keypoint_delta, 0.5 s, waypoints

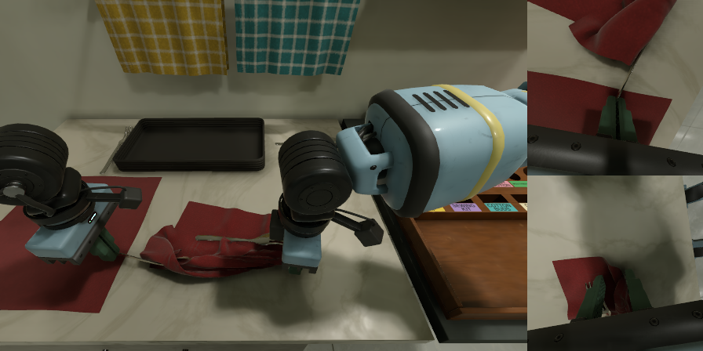R 56 381 179, 2 100 0, -15 1 -99, 30. L -273 378 187, -3 100 -1, -4 -1 -100, 2. Base. Head 0 45. Camera 1206, 0 71 71, 100 0 0

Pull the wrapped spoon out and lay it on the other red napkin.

R501470500502500505500500496 L506478502502500496502500505 B500500500
